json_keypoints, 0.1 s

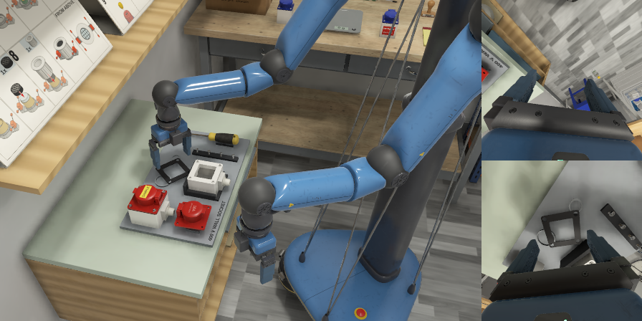R 600 -290 80, 5 1 -100, -99 -16 -5, 94. L 568 172 123, 0 0 -100, 0 100 0, 94. Base. Camera 868 694 1025, -33 -64 -69, -89 46 -1
{"right": {"points": [593.5, -291.5, 199.9, 655.8, -280.9, 83.1, 543.5, -299.6, 77.1]}, "left": {"points": [567.9, 172.2, 243.1, 568.0, 229.5, 123.3, 567.9, 115.5, 123.0]}, "base": [0.0, 0.0, 0.000]}

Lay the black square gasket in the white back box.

{"right": {"points": [593.5, -291.4, 191.3, 655.8, -280.9, 74.5, 543.5, -299.5, 68.5]}, "left": {"points": [567.8, 172.2, 243.2, 567.9, 229.5, 123.3, 567.8, 115.5, 123.0]}, "base": [-0.2, 0.1, 0.000]}
